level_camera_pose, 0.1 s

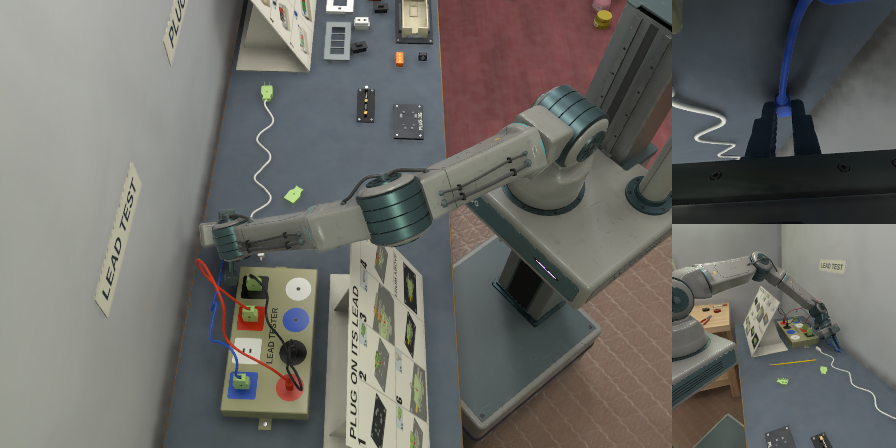R -249 1214 773, -25 76 60, -96 -15 -22, 13. Base. Camera 1238, 0 84 54, 100 1 0
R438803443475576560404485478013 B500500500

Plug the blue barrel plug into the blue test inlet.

R438799442475581554403484480000
